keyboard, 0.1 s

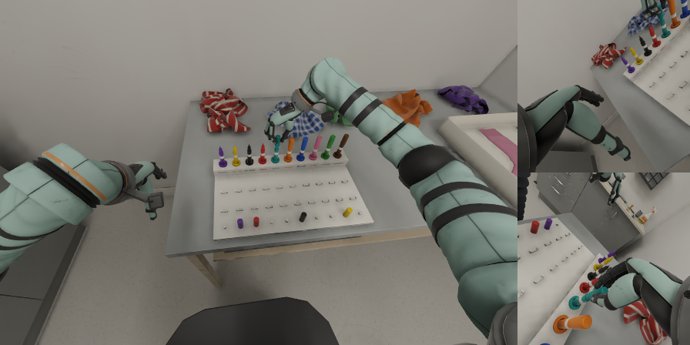R 67 401 442, 0 100 0, -100 0 -8, 9, tips 13 28 105, 20 47 105, 5 52 106. L -210 362 222, 0 100 0, 13 0 -99, 81, tips 13 10 103, 18 -89 104, 3 -90 105. Base. Camera 539, 2 79 62, 100 -2 0

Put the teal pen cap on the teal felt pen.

R> f4 z3 thumb 0 -1 0 index 0 1 0 middle 0 1 0
